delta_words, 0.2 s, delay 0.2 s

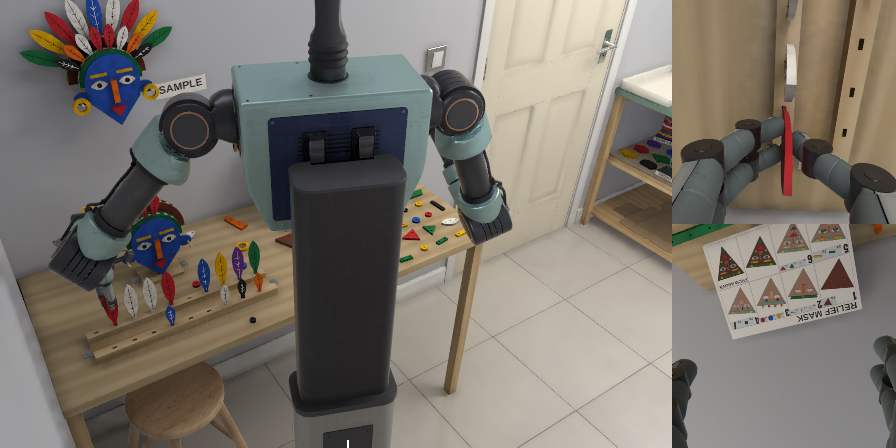R 127 754 1524, -35 60 72, -93 -12 -35, 126, tips 0 -75 146, 12 74 147, -12 74 147. L -555 1094 1172, 0 100 0, 53 0 -85, 1, tips 0 11 146, 12 -7 147, -12 -8 147. Base. Camera 1979, 1 58 81, 100 -1 0

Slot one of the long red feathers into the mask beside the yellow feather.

R right 0i500500500m500500500 L left 11 up 71 away 29 tipaway 2 tipright 3 close 1t500479489i500516492m500515492 B500500500
